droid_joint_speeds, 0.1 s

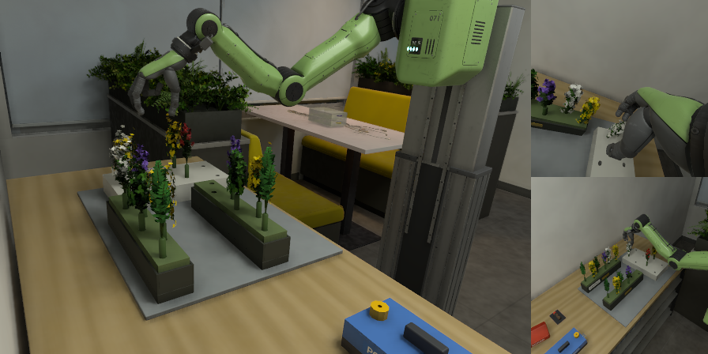R joints 48 16 77 -88 17, 686 -326 269, 3 -2 -100, 90 -43 4, 54, tips 15 13 124, 24 81 125, 6 81 125, -10 40 66. Torso joints 822. Base. Camera 1087 530 439, -62 -71 -33, -76 64 6

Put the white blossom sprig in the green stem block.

[0.48, 0.18, -1.14, 0.67, -0.05, 0.44, 0.000, 0.000, 0.000, 0.000, 0.000, 0.000, 0.000, 0.000, 0.000, 0.000, 0.000, 0.000, 0.000, 0.000, 0.000, 0.00]
